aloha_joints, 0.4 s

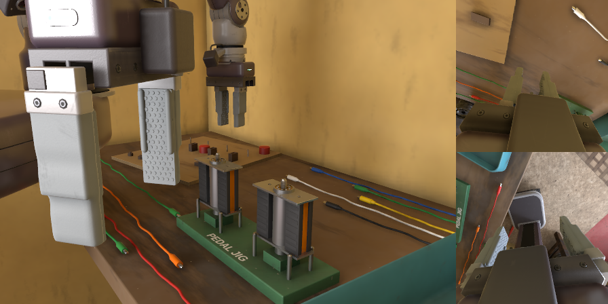R joints -16 -11 40 110 0 40 15, 331 -113 211, 0 0 -100, 0 -100 0, 94. L joints 61 15 28 106 2 31 8, 229 486 150, 1 -2 -100, 94 -33 2, 32. Torso joints 760. Base. Camera 470 -338 304, -28 93 -25, 96 29 -1
[1.067, 0.267, 0.482, 1.858, 0.041, 0.543, 0.135, 0.34, -0.271, -0.183, 0.706, 1.921, 0.002, 0.698, 0.270, 1.00, 0.760, 0.000, 0.000, 0.000]

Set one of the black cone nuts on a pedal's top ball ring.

[1.264, 0.495, 0.441, 1.620, 0.017, 0.590, 0.131, 0.34, -0.272, -0.183, 0.706, 1.921, -0.001, 0.699, 0.273, 1.00, 0.760, 0.000, 0.000, 0.000]
